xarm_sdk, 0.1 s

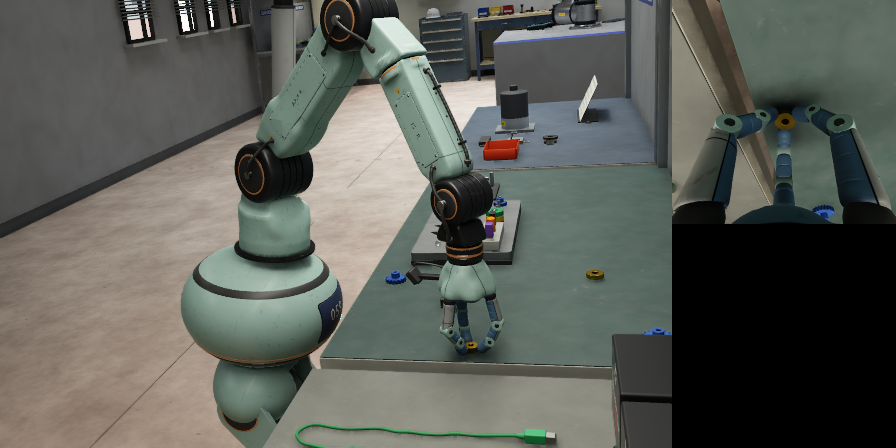R 370 -227 -4, -1 0 -100, 64 77 0, 21, tips 0 -17 147, 16 10 147, -17 10 147. Base. Camera 515 -1375 572, -28 92 -29, 96 26 -11
arm.set_servo_cartesian([369.7, -227.0, -4.3, -179.8, -0.5, 140.3])
arm.set_gripper_position(124)
arm.move_thumb(0.0, -16.6, 147.0)
arm.move_index(16.3, 9.9, 146.7)
arm.move_middle(-16.8, 9.6, 146.6)
base.move(0.0, 0.0, 0.0)

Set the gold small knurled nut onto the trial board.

arm.set_servo_cartesian([369.8, -227.0, 2.4, -179.9, -0.5, 140.2])
arm.set_gripper_position(29)
arm.move_thumb(0.0, -3.9, 140.1)
arm.move_index(0.6, 0.1, 137.9)
arm.move_middle(-1.2, 0.6, 138.1)
base.move(0.0, -0.1, 0.0)
